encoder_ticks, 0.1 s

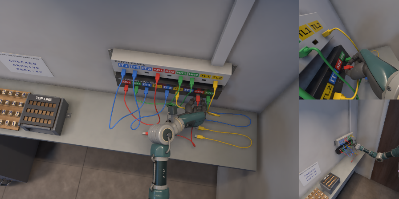R joints 36 19 -12 76 -32 -63 132, 747 -368 1055, 91 -8 -40, -9 -100 -2, 1, tips 14 36 124, 17 59 126, 7 45 63, -10 43 56, -22 42 51. Torso joints 790. Base. Camera 307 -247 2076, 38 6 -93, 15 -99 0
2453,2265,1914,2914,1682,1334,3550,1,14,36,124,17,59,126,7,45,63,-10,43,56,-22,42,51,790,0,0,2048

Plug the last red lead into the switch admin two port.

2464,2255,1911,2882,1656,1361,3585,0,19,64,113,21,32,113,7,45,63,-10,43,55,-22,42,51,790,0,0,2048
